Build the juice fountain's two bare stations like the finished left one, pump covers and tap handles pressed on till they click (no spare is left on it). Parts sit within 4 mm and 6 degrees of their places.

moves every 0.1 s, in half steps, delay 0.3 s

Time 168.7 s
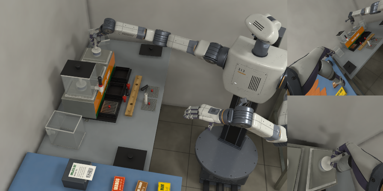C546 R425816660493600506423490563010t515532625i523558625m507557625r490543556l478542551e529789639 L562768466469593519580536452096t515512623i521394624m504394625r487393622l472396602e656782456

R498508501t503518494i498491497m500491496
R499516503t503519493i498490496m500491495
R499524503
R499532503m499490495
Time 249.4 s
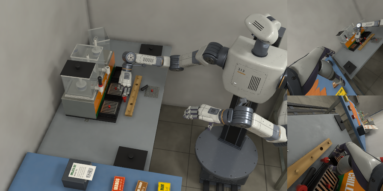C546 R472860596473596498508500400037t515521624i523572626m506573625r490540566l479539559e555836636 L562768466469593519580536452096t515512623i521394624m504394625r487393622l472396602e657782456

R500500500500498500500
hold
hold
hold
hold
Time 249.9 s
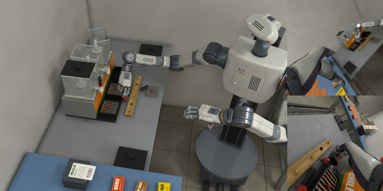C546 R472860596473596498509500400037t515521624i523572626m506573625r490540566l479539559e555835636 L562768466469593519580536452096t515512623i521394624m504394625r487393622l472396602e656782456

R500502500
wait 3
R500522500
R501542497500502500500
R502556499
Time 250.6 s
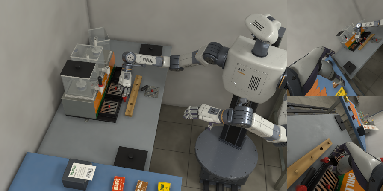C546 R472860596473596498509500400037t515521624i523572626m506573625r490540566l479539559e555835636 L562768466469593519580536452096t515512623i521394624m504394625r487393622l472396602e656782456

R500552500
R500536500500500500500
R500518500
R500506500
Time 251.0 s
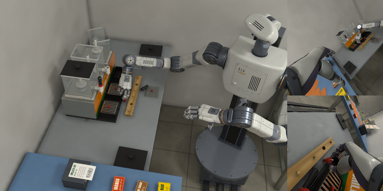C546 R473867595473596498508500400037t515521624i523572626m506573625r490540566l479539559e557837635 L562768466469593519580536452096t515512623i521394624m504394625r487393622l472396602e656782456

hold
hold
hold
hold
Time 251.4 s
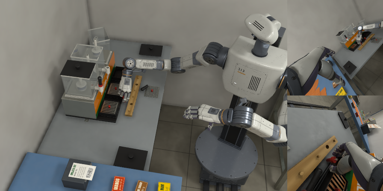C546 R472872596473596498508500400037t515521624i523572626m506573625r490540566l479539559e558839634 L562768466469593519580536452096t515512623i521394624m504394625r487393622l472396602e656782456

Rt500505500i500494500m500495500
hold
Ri500494500m500495500
Rt500504500i500494500m500495500
Rt500504500i500494500m500495500
Ri500494500m500495500
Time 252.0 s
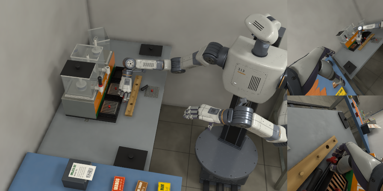C546 R472872596473596498508500400028t515525624i523567626m506569625r490540566l479539559e558839634 L562768466469593519580536452096t515512623i521394624m504394625r487393622l472396602e656782456

Rt500499500i500498500m500495500
Rm500495500
Rm500498500
Rt500507499i500495499
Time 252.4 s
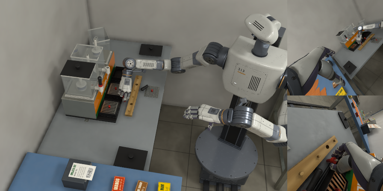C546 R473872596473596498508500400020t515527624i524562626m506563625r490540566l479539559e558839634 L562768466469593519580536452096t515512623i521394624m504394625r487393622l472396602e656782456

Rt501513497i499493498m500498498r500500497l500501498
Rt500509499i500495499m500499499l501500497
R500492500t501508498m500498498r500500497
R500478500t501509498i499495498m500497498r500500497l501500497
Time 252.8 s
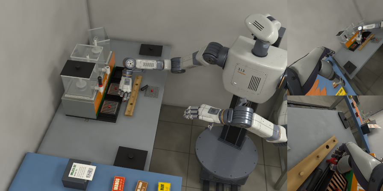C546 R473872596473596498508500400019t515527624i524561626m506561626r490540566l479539559e558839634 L562768466469593519580536452096t515512623i521394624m504394625r487393622l472396602e656782456

R500466500i499494498r500500497
R500464500t502509498m500496499l500500498
R500474500r500500497l500500498
R500488500l500500498
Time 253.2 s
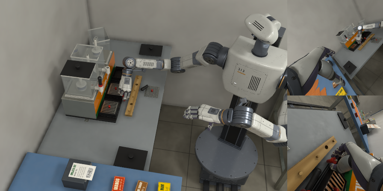C546 R472869596473596498508500400018t514528624i524561626m506562625r490540562l479539556e557838635 L562768466469593519580536452096t515512623i521394624m504394625r487393622l472396602e656782456

hold
Rt502510498i498494498r500501498l500501498
hold
R504498498i498493498
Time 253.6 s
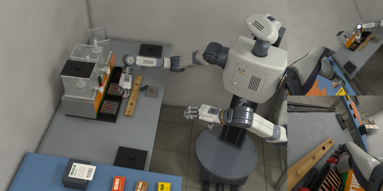C546 R473865596473596498508500400018t515528624i524561626m506562625r491540559l479539553e556837636 L562768466469593519580536452096t515512623i521394624m504394625r487393622l472396602e657782456

R521494497r499501499l500501499
R545492492
R569490483t501511497r499501499
R588490472
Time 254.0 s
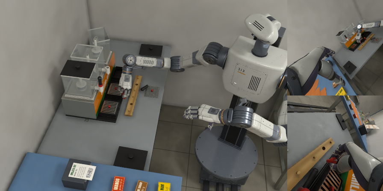C546 R473865595473596498508500400018t515528625i524561626m506562625r491540557l479540552e556837636 L562768466469593519580536452096t515512623i521394624m504394625r487393622l472396602e656782456

R593496458499500498500e566534500
R591506448500500496500t502512497m500495498r500502499l500501500e560532491
R585516437i499492497e553530486
R579520434500498496500t502513497e549526486
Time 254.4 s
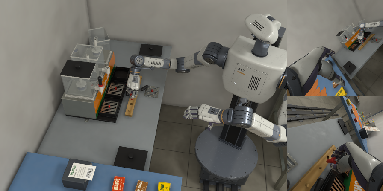C546 R487863591473596498508500400018t515528624i524561626m506562625r490541556l478541551e566841638 L562768466469593519580536452096t515512623i521394624m504394625r487393622l472396602e656782456

R565518441
R548514453498500496500m499495498
R528508471
R514504487
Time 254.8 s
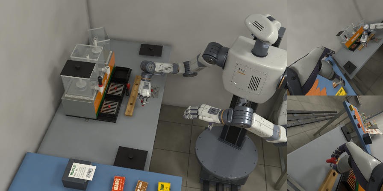C546 R504866579475597498509500400018t515528624i524560625m507562625r490543556l478542551e577847636 L562768466469593519580536452096t515512623i521394624m504394625r487393622l472396602e656782456

hold
hold
hold
R499500498
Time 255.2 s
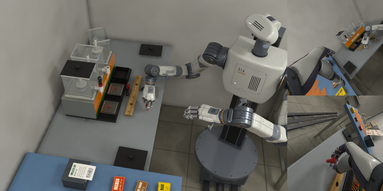C546 R509867574476597498508500400017t515528624i524561625m506561625r490543556l478542551e581849634 L562768466469593519580536452096t515512623i521394624m504394625r487393622l472396602e656782456

hold
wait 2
R501512502503500501500
R501522502
R501524502
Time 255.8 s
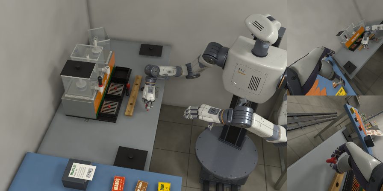C546 R509867574476597498509500400017t515528624i524561625m506561625r490543556l478542551e581849634 L562768466469593519580536452096t515512623i521394624m504394625r487393622l472396602e656782456

R500518500
R500512500
R500508500
R500504500
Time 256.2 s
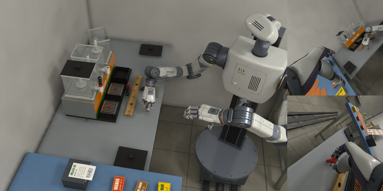C546 R509871574476597499508501400017t515528624i524561625m506561625r490543556l478542551e582850634 L562768466469593519580536452096t515512623i521394624m504394625r487393622l472396602e656782456

hold
hold
hold
hold
Rt501507498i499496499m500498499
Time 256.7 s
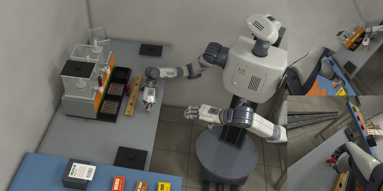C546 R509872574476597499509501400019t515528624i524561626m506562625r490543556l478542551e583850634 L562768466469593519580536452096t515512623i521394624m504394625r487393622l472396602e656782456

R500500500t501500500i500499500m500499500
Rt500498500i500502500m500502500
Rt500496500i500504500m500504500
Rt500492500i500511500m500510500r500499502l500499501
Rt500493500i500510500r500496503l501498505
Rt500498500i500507500r500499505l500499503
Rr500499504l501498505
R500496500t500502500i500499500m501500500r500502505l501499504
R500476500m500499500r500499505l501499504
